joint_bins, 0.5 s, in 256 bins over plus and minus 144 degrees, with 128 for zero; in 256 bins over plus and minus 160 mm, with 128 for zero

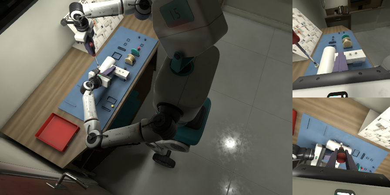R joints 111 1 -109 41 -62 94 26, 589 -58 228, 0 0 -100, 20 -98 0, 29. L joints 64 30 -79 83 -54 45 -70, 485 -74 84, -6 -89 -44, -100 7 0, 0. Torso joints 328. Base. Camera 21 482 1091, 17 -40 -90, -92 -39 0

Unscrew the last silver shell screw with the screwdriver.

130 128 123 129 133 126 183 0 128 128 128 128 128 128 128 0 128 128 128 128
